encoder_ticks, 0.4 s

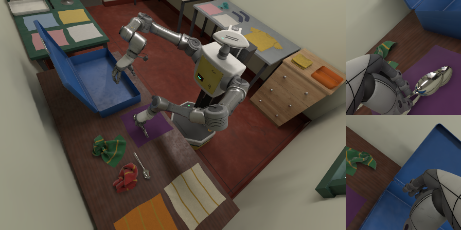R joints 89 69 -61 97 -103 81 -131, 649 -218 1043, 0 0 -100, 100 0 0, 104, tips 9 -10 133, 25 112 135, 7 113 135, -11 113 131. L joints 102 41 -110 110 51 -51 99, 672 12 835, -1 0 -100, -98 21 1, 2, tips 17 -41 134, 26 -59 135, 6 -59 135, -11 -46 60. Torso joints 580. Base. Camera 905 474 1776, -40 -36 -84, -81 58 14
3060,2832,1359,3152,878,2972,555,104,9,-10,133,25,112,135,7,113,135,-11,113,131,3204,2517,792,3296,2629,1468,3170,2,17,-41,134,26,-59,135,6,-59,135,-11,-46,60,580,0,0,2048

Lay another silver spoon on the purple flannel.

3060,2832,1359,3153,878,2972,557,104,9,-10,133,25,112,135,7,113,135,-11,113,131,3201,2444,802,3252,2652,1402,3254,0,16,-51,130,25,-54,133,6,-55,133,-11,-46,60,581,0,0,2048
